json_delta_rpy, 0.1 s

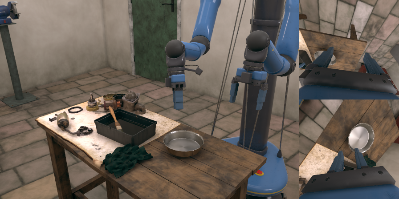R 636 6 134, 22 26 -94, 60 72 34, 36. L 513 223 170, 21 1 -98, 0 100 1, 94. Camera 1437 659 601, -65 -66 -39, -70 71 -3

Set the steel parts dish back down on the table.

{"done": true}
